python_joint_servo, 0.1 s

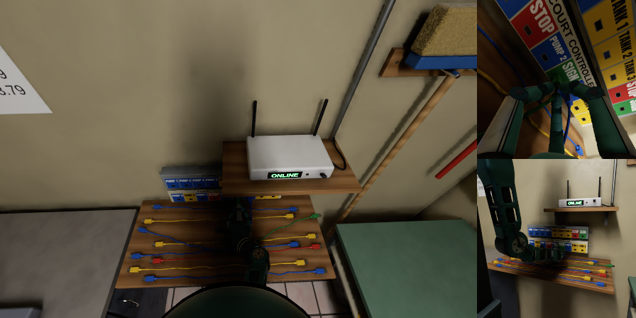R joints 18 -2 73 76 -51 -28, 552 -14 955, 100 1 -8, 5 -86 50, 10, tips 0 -14 153, 13 7 152, -10 6 152. Torso joints 834. Base. Camera 110 -2 1733, 68 -2 -73, -3 -100 0
arm.servo_j([0.307, -0.039, 1.272, 1.327, -0.896, -0.493])
arm.gripper.move(0.010)
arm.move_thumb(0.000, -0.014, 0.153)
arm.move_index(0.013, 0.007, 0.152)
arm.move_middle(-0.010, 0.006, 0.152)
torso.move(0.834)
base.move(0.000, 0.000, 0.000)

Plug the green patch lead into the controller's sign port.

arm.servo_j([0.320, -0.063, 1.295, 1.325, -0.909, -0.497])
arm.gripper.move(0.027)
arm.move_thumb(0.000, -0.023, 0.153)
arm.move_index(0.019, 0.011, 0.153)
arm.move_middle(-0.018, 0.011, 0.153)
